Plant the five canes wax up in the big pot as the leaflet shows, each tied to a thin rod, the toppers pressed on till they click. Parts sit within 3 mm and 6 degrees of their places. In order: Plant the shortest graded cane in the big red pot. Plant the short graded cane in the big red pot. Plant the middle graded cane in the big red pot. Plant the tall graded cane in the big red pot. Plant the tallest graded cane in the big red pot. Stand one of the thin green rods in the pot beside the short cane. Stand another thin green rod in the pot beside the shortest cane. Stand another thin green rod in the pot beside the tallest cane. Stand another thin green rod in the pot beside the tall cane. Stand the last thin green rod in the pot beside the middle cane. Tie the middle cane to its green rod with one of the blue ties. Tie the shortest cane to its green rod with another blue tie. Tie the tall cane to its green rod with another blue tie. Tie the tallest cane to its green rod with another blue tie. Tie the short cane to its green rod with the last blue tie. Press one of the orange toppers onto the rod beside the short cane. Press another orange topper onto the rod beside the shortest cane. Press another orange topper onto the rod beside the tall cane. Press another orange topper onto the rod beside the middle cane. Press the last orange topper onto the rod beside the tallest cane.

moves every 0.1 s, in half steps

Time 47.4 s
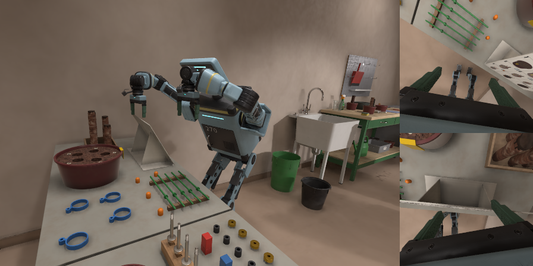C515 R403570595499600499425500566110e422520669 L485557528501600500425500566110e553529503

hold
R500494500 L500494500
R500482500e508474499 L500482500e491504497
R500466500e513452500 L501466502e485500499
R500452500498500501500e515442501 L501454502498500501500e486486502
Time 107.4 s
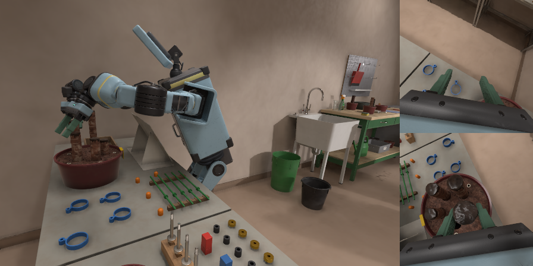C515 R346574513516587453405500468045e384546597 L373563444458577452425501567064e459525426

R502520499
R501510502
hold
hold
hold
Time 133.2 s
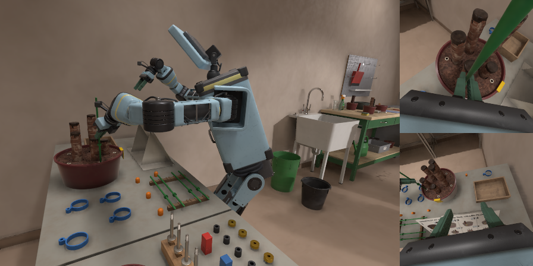C515 R399529606447577465445500583064e471540663 L383579494437571532546500589006e467535417

L500536500
L500556500
L500562500
L502554499e499518503
L502538499
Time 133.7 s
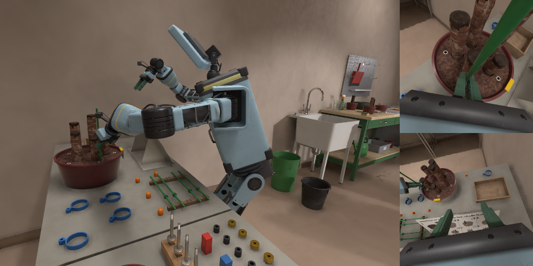C515 R399529606447577465445500583064e471540663 L383590494438571532546500589006e467541417

L500526500
L500520500
L500510500
L502504499
hold
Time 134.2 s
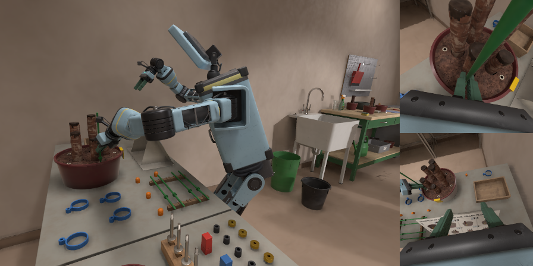C515 R399529606447577465445500583064e471540663 L383595494437571532546500589006e467542418

hold
L500504500499500498517
hold
hold
L500500500
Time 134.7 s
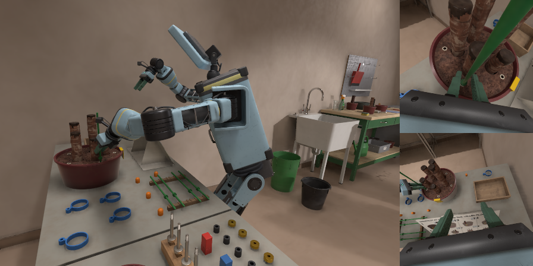C515 R399529606447577465445500583064e471540663 L384596494438571532546500589023e467543418

L504498499
L517488493
L534478483500502500500
L558482479495506491500
L574496480489508480504
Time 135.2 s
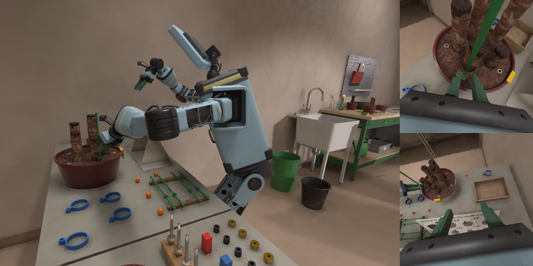C515 R399529606447577465445500583064e471540663 L391593491440573532548500588023e471540413

L573512485485510473500
L568524490483514468500
L566530491481514466500
L566530491479514469500e492484507
L566528491479514469500
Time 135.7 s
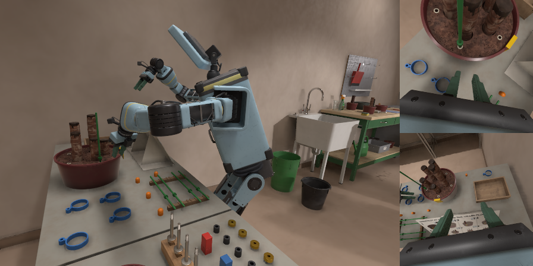C515 R399529606447577465445500583064e471540663 L409598488465590524557500582027e473536412

L566528491479514469503
L566528489478514469500
L566528489478514469496
L563526488476514472500
L563526488476514472500
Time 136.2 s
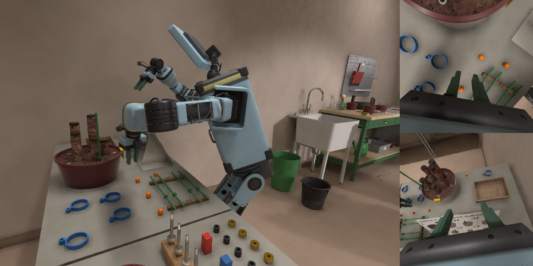C515 R399529606447577465445500583064e471540663 L427605484493599507568500574026e469535415

L565524487474512473500e476494523
L563524488475512474500
L563522488473514475500
L563522488473514475505
L563522486473514475500
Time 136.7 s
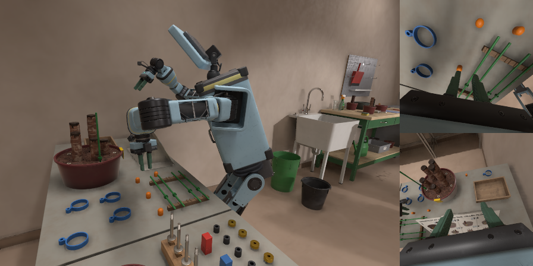C515 R399529606447577465445500583064e471540663 L442611481513598485575500566027e463536421

L563522486473514475497
L565520485471514476500
L561520487470514478500e469512541
L559520487470512480500e470512543
L559520487470512480500
